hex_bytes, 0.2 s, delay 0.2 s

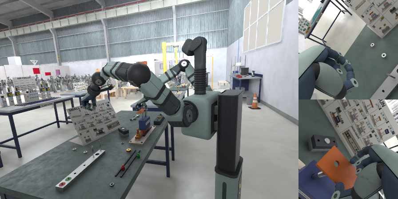R -81 327 1208, 0 100 0, -95 0 31, 29, tips 13 12 92, 13 69 92, 5 38 53, -9 36 47. L -330 206 819, -1 100 1, 90 1 -44, 0, tips 14 -34 90, 17 -43 91, 6 -37 57, -8 -35 51. Base. Camera 518, -1 19 98, 100 6 0

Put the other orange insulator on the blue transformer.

8007C4813800800800D1C800800800800800800800800800800800800800800800800800800FFF800800800800800800800800800800800800800800800
